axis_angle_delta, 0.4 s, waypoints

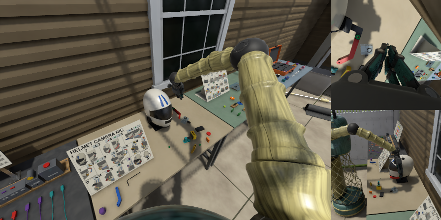R 976 -372 1070, 30 -32 -90, 47 -78 43, 6. Base. Head -15 40. Camera 133 -23 1683, 74 -19 -64, -26 -97 0

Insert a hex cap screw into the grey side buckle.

position: -4.4 2.5 -5.0; rotation: 0.68 0.49 -0.55 27.0; gripper: 0.0
base: 0.0 0.0 0.0
